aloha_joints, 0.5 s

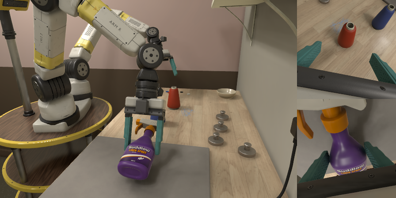R joints 45 21 21 109 -50 55 -68, 464 -495 79, -12 -38 -92, 96 -28 -1, 79. L joints 61 34 69 111 1 41 -73, 584 89 154, 21 -65 -73, -95 -32 1, 110. Camera 487 -1012 417, 0 94 -34, 100 -1 -4
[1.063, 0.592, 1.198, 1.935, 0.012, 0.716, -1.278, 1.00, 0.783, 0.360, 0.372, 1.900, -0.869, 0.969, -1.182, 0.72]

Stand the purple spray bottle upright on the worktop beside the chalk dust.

[1.063, 0.591, 1.198, 1.935, 0.012, 0.716, -1.278, 1.00, 0.859, 0.374, 0.517, 1.723, -0.436, 1.066, -1.454, 0.63]
